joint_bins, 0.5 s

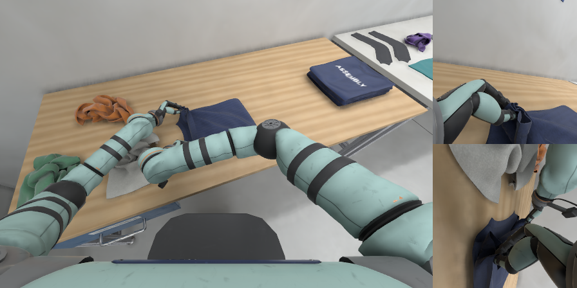R joints 77 -3 -88 82 75 -135 103, 404 86 859, 25 -67 -70, 87 48 -15, 0, tips 12 26 103, 18 36 103, 3 35 103. L joints 32 36 -31 80 57 -20 66, 615 154 858, 31 -83 -47, -95 -32 -4, 0, tips 12 -27 105, 17 -41 105, 3 -40 107. Torso joints 264. Base. Head 0 53. Camera 119 2 1376, 52 0 -85, 0 -100 0

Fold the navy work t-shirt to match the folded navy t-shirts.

127 110 119 101 128 119 125 0 128 128 128 128 128 128 128 128 128 156 159 51 110 175 216 108 0 128 128 128 128 128 128 128 128 128 128 128 128 128 128 128
